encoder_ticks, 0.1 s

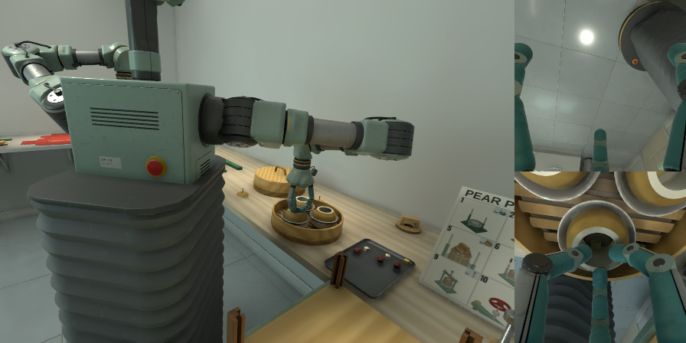R joints 67 84 -83 134 -132 96 -2, 300 -381 102, -1 1 -100, -91 -42 0, 23, tips 0 -19 147, 17 10 147, -17 10 147. L joints 129 60 -106 120 -105 119 -72, 376 298 351, 0 0 -100, 0 -100 0, 142, tips 0 82 147, 71 -41 147, -71 -41 147. Torso joints 415. Base. Camera -533 -336 490, 94 12 -30, 14 -99 5
2805,3000,1100,3574,545,3136,2020,23,0,-19,147,17,10,147,-17,10,147,3514,2733,845,3413,853,3404,1231,142,0,82,147,71,-41,147,-71,-41,147,415,0,0,2048

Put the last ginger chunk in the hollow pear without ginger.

2811,3004,1104,3576,550,3143,2014,23,0,-19,147,17,10,147,-17,9,147,3514,2733,845,3413,853,3404,1231,142,0,82,147,71,-41,147,-71,-41,147,415,0,0,2048
